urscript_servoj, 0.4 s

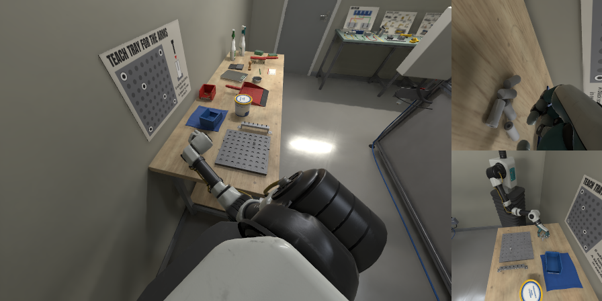R joints 15 4 89 -17 -56 -27, 552 -340 924, 18 -59 -79, 96 30 0, 11, tips 18 28 107, 18 66 108, 7 43 74, -10 40 66, -22 39 60. Torso joints 444. Base. Head -43 50. Camera 49 -56 1542, 47 -43 -77, -68 -74 0
servoj([0.2595, 0.0714, 1.5488, -0.2882, -0.9858, -0.4652])
rq_move(225)
set_thumb([0.018, 0.028, 0.107])
set_index([0.018, 0.066, 0.108])
set_middle([0.007, 0.043, 0.074])
set_ring([-0.010, 0.040, 0.066])
set_little([-0.022, 0.039, 0.060])
set_torso([0.444])
set_base([0.000, 0.000, 0.0000])
set_head([-0.7440, 0.8748])

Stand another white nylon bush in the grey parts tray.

servoj([0.2496, 0.0771, 1.5229, -0.2719, -0.9461, -0.4720])
set_middle([0.007, 0.044, 0.074])
set_little([-0.021, 0.039, 0.059])
set_base([0.000, 0.000, 0.0001])
